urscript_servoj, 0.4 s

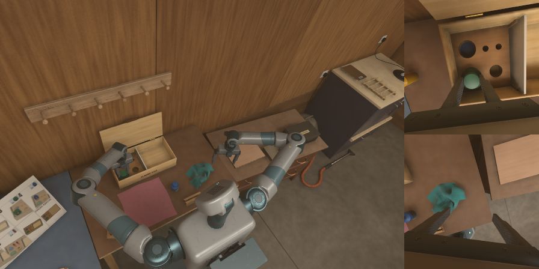R joints 111 74 -123 128 -94 76 -100, 440 -405 161, 0 0 -100, -45 -89 0, 128. L joints 87 27 -107 78 91 -72 51, 695 176 70, 0 0 -100, 0 -100 0, 47. Torso joints 753. Base. Camera -151 355 1537, 47 -42 -77, -51 -85 14
servoj([1.9399, 1.2942, -2.1523, 2.2354, -1.6369, 1.3276, -1.7521]) # right
rq_move(0) # right
servoj([1.5186, 0.4700, -1.8664, 1.3628, 1.5863, -1.2486, 0.8968]) # left
rq_move(162) # left
set_torso([0.753])
set_base([0.000, 0.000, 0.0000])

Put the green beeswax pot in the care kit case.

servoj([1.5108, 0.4726, -1.8630, 1.3588, 1.5855, -1.2402, 0.8903]) # left
rq_move(142) # left
